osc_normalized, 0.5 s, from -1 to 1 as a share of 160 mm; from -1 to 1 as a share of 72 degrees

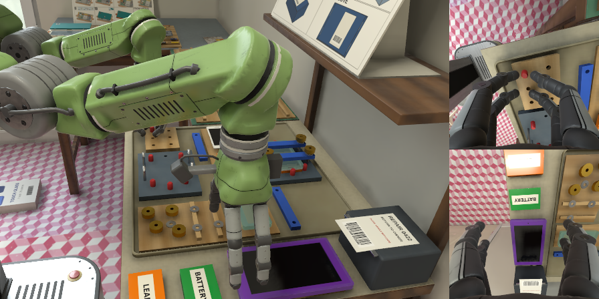R 530 -438 120, 1 0 -100, 0 100 0, 126, tips 18 -74 147, 18 74 147, -18 74 147, -18 -74 147. L 425 63 38, 0 1 -100, 97 -25 0, 17, tips 19 17 146, 18 -16 146, -18 -16 146, -18 17 146. Base. Camera 409 -824 512, 21 83 -52, 98 -21 5

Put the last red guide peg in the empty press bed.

[0.000, 0.000, 0.000, 0.000, 0.000, 0.000, -1.00, 0.000, 0.000, 0.000, 0.000, 0.000, 0.000, 0.000, 0.000, 0.000, 0.000, 0.000, 0.000, 0.000, 0.001, -0.011, 0.000, 0.000, 0.000, 1.00, 0.000, -0.091, -0.033, 0.000, 0.120, -0.054, 0.000, 0.117, -0.055, 0.000, -0.117, -0.050, 0.000, 0.000, 0.000]
